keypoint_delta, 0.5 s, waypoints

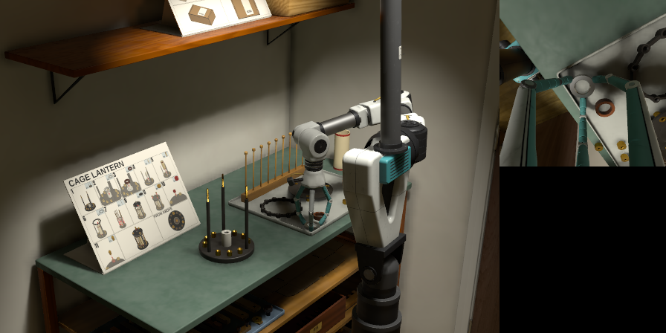R 205 1091 2117, 0 100 0, 14 0 99, 47, tips 0 -29 199, 24 14 200, -27 16 200. Base. Camera 1108, 0 38 92, 100 0 0

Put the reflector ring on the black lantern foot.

R486463494502501515498501485t500508498i490494497m511492497 B500500500
